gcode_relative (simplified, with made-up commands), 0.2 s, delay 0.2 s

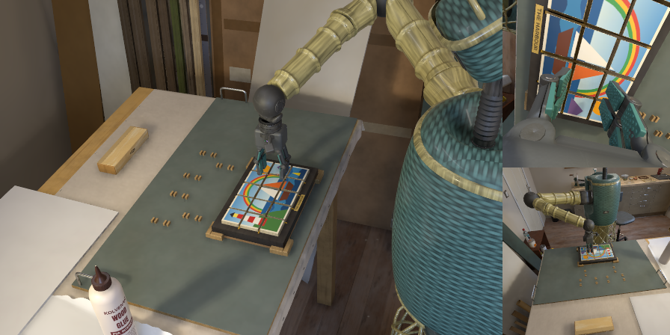R 584 -217 1024, 1 0 -100, 100 1 1, 56. Base. Camera 86 961 2073, 34 -70 -63, -92 -38 -8

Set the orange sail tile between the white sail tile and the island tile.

G91 G1 X-0.2 Y0.8 Z40.8 A-0.4 B0.2 C0.0 S102.7
